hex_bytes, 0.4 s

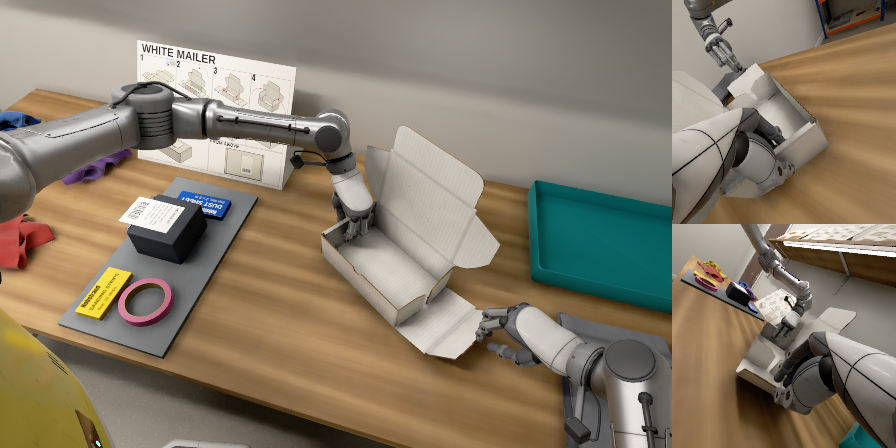R 284 655 308, -22 92 32, -53 -39 76, 7, tips 17 40 133, 25 63 135, 7 63 134, -11 43 71. L 45 713 602, -5 100 7, -58 -8 81, 3, tips 17 -42 133, 26 -62 135, 5 -61 133, -11 -47 60. Base. Camera 754, 2 76 65, 100 -3 0

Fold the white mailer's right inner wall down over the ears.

7D86F795550A80C7F4E4D7F87E280C80081081180080B80D7FA8007FC800800800800800800FFF7F38027FB8008008007FE81A7E6800800800800800800
